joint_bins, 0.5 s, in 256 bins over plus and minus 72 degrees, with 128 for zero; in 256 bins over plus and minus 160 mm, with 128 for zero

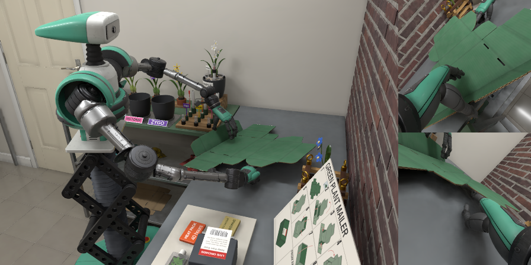R joints 50 36 -62 56 125 -38 -82, 605 -159 836, 23 31 -92, 51 77 39, 55, tips 33 78 95, 27 144 97, 7 153 103, -9 37 60, -22 37 55. L joints 68 56 -84 94 80 -39 -6, 527 185 902, 0 -2 -100, -74 67 -1, 96, tips 15 9 124, 21 -104 125, 4 -103 126, -13 -104 122, -28 -103 103. Torso joints 331. Base. Camera 410 -1271 1650, 0 89 -45, 100 -2 -4

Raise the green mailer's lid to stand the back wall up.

128 127 128 127 128 128 128 158 128 128 128 128 129 127 122 134 118 128 128 128 128 128 128 124 121 126 120 121 130 132 255 128 128 127 128 128 128 128 128 128 128 128 128 128 128 128 128 128 128 128
